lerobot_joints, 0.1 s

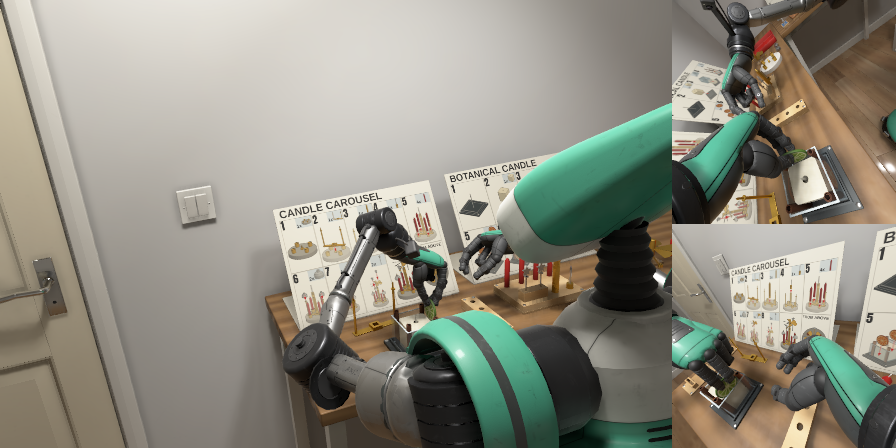R joints 51 40 -26 90 85 -63 28, 597 -131 993, -14 76 -64, 98 18 1, 24, tips 15 27 124, 24 66 126, 7 67 125, -10 40 66, -22 39 60. L joints 77 21 -53 78 86 -82 -37, 552 -3 976, 0 -1 -100, -9 100 -1, 1, tips 15 -38 125, 24 -53 126, 7 -55 126, -10 -41 61, -22 -40 55. Torso joints 228. Base. Camera -393 475 1561, 89 -27 -35, -32 -94 -9
{"right_j1.pos": 50.8, "right_j2.pos": 40.0, "right_j3.pos": -26.2, "right_j4.pos": 90.1, "right_j5.pos": 85.1, "right_j6.pos": -63.2, "right_j7.pos": 27.8, "right_grip.pos": 26, "right_thumb_x.pos": 15.4, "right_thumb_y.pos": 27.2, "right_thumb_z.pos": 124.1, "right_index_x.pos": 23.5, "right_index_y.pos": 66.4, "right_index_z.pos": 125.6, "right_middle_x.pos": 6.5, "right_middle_y.pos": 66.9, "right_middle_z.pos": 125.0, "right_ring_x.pos": -9.7, "right_ring_y.pos": 40.1, "right_ring_z.pos": 66.1, "right_little_x.pos": -21.6, "right_little_y.pos": 38.6, "right_little_z.pos": 59.9, "left_j1.pos": 76.8, "left_j2.pos": 20.9, "left_j3.pos": -52.6, "left_j4.pos": 77.8, "left_j5.pos": 85.8, "left_j6.pos": -82.4, "left_j7.pos": -37.2, "left_grip.pos": 1, "left_thumb_x.pos": 15.5, "left_thumb_y.pos": -38.3, "left_thumb_z.pos": 124.6, "left_index_x.pos": 24.1, "left_index_y.pos": -52.8, "left_index_z.pos": 125.9, "left_middle_x.pos": 6.5, "left_middle_y.pos": -54.9, "left_middle_z.pos": 125.6, "left_ring_x.pos": -9.7, "left_ring_y.pos": -40.9, "left_ring_z.pos": 60.6, "left_little_x.pos": -21.7, "left_little_y.pos": -40.2, "left_little_z.pos": 55.2, "t1.pos": 227.7, "forward.pos": 0.0, "left.pos": 0.0, "turn_left.pos": 0.0}

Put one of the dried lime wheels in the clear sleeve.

{"right_j1.pos": 50.8, "right_j2.pos": 40.0, "right_j3.pos": -26.2, "right_j4.pos": 90.1, "right_j5.pos": 85.1, "right_j6.pos": -63.2, "right_j7.pos": 27.8, "right_grip.pos": 26, "right_thumb_x.pos": 15.4, "right_thumb_y.pos": 27.0, "right_thumb_z.pos": 124.2, "right_index_x.pos": 23.5, "right_index_y.pos": 66.2, "right_index_z.pos": 125.5, "right_middle_x.pos": 6.5, "right_middle_y.pos": 67.2, "right_middle_z.pos": 124.8, "right_ring_x.pos": -9.7, "right_ring_y.pos": 40.6, "right_ring_z.pos": 65.8, "right_little_x.pos": -21.0, "right_little_y.pos": 38.6, "right_little_z.pos": 59.3, "left_j1.pos": 76.1, "left_j2.pos": 21.6, "left_j3.pos": -53.6, "left_j4.pos": 77.9, "left_j5.pos": 86.1, "left_j6.pos": -81.1, "left_j7.pos": -37.9, "left_grip.pos": 0, "left_thumb_x.pos": 17.0, "left_thumb_y.pos": -44.1, "left_thumb_z.pos": 122.9, "left_index_x.pos": 23.2, "left_index_y.pos": -49.3, "left_index_z.pos": 124.7, "left_middle_x.pos": 6.3, "left_middle_y.pos": -52.2, "left_middle_z.pos": 125.6, "left_ring_x.pos": -9.9, "left_ring_y.pos": -40.6, "left_ring_z.pos": 61.1, "left_little_x.pos": -21.4, "left_little_y.pos": -40.2, "left_little_z.pos": 55.3, "t1.pos": 227.4, "forward.pos": 0.1, "left.pos": 0.1, "turn_left.pos": 0.0}
